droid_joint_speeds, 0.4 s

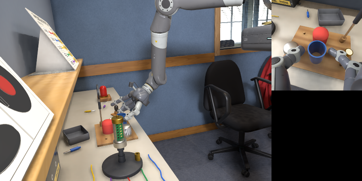R joints 28 80 -22 88 91 78 -87, 639 -283 84, 73 34 -59, 41 -91 0, 62, tips 0 -44 176, 30 124 157, 0 41 178, -30 122 159. Torso joints 936. Base. Camera 587 651 430, -2 -97 -23, -100 4 -8

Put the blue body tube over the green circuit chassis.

[0.00, 0.01, 0.00, -0.01, 0.00, 0.00, 0.01, 0.67, 0.000, 0.021, 0.000, 0.000, 0.000, 0.000, 0.000, -0.020, 0.000, 0.000, -0.003, 0.003, 0.000, 0.000, 0.000, 0.000]
